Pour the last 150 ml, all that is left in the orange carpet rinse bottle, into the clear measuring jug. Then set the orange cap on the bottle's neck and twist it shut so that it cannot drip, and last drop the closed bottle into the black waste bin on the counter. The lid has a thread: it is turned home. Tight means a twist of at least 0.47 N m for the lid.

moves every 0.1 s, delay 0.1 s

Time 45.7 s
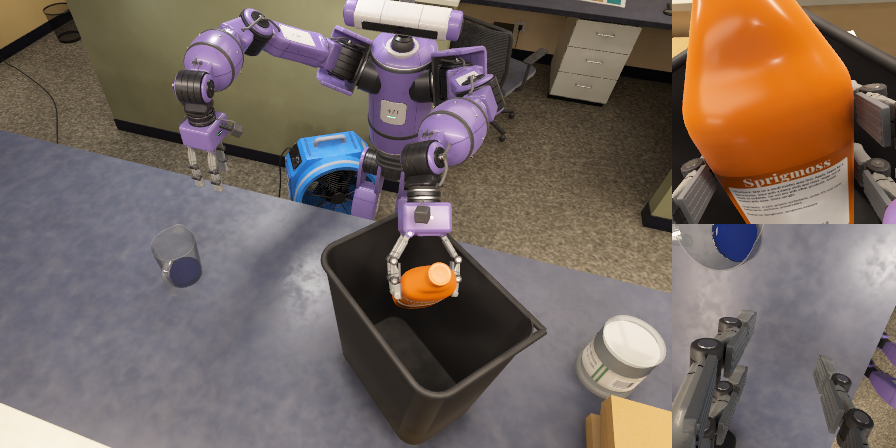C547 R421703480500600500533500594060e441649561 L540688379501567426400500499097e584659496

hold
hold
hold
hold
L500500500500500500531
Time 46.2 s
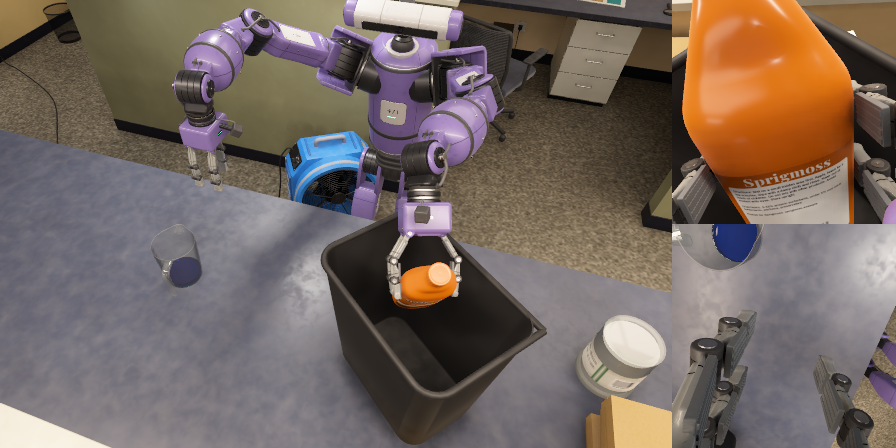C547 R421703480500600500533500594060e441649561 L540688379501567426400500499097e584659496

hold
hold
hold
hold
hold
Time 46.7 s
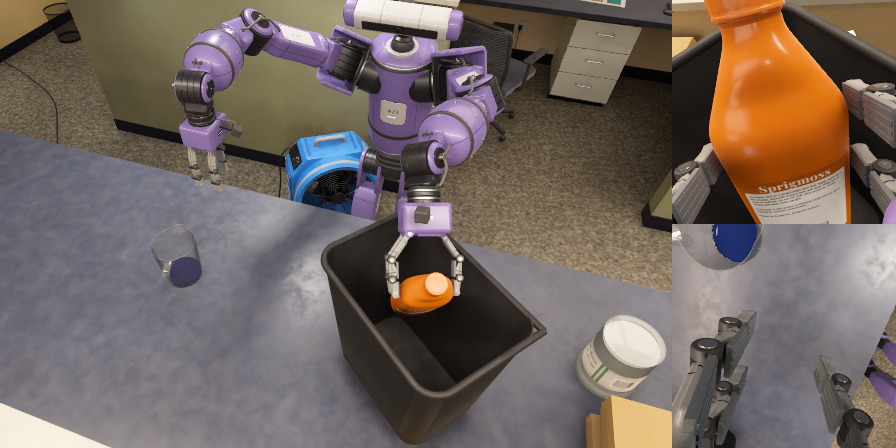C547 R421703480500600500533500594060e441649561 L540688379501567426400500499112e584659496

hold
hold
hold
hold
L500497501
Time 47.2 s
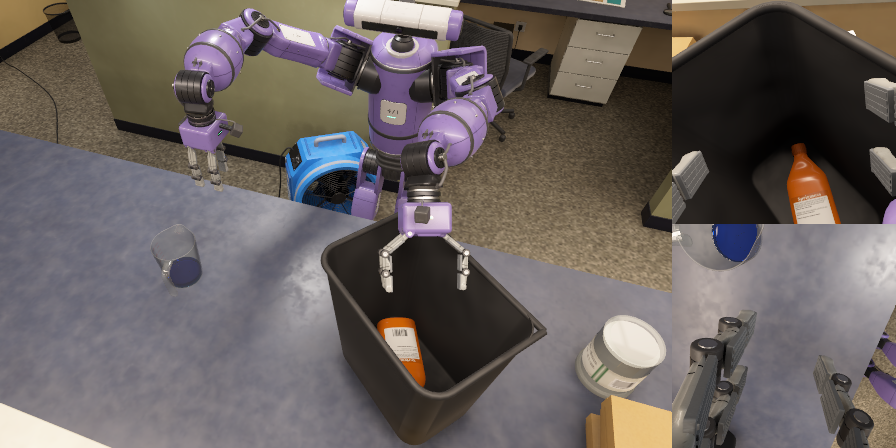C547 R421703480500600500533500594060e441649561 L540688379501567426400500499128e584659496

L500481507
L500461513
L500451517
L499453518
L499471511
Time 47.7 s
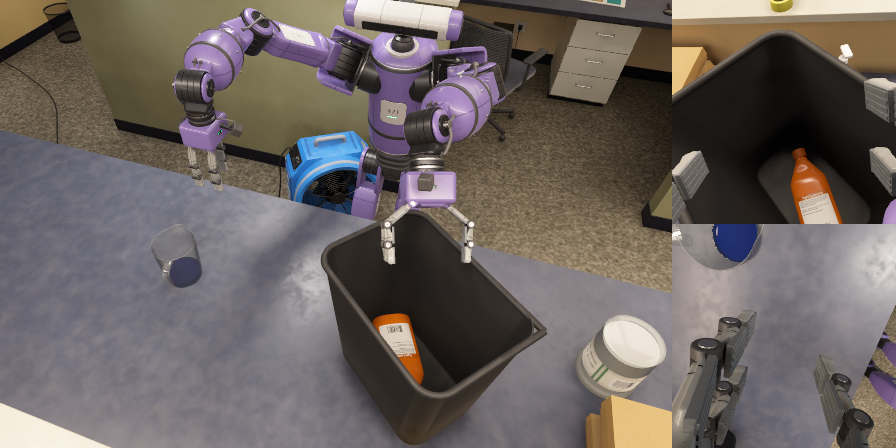C547 R421703480500600500533500594060e441649561 L541671385500567425400500499128e584653499

hold
hold
L501501498
hold
hold
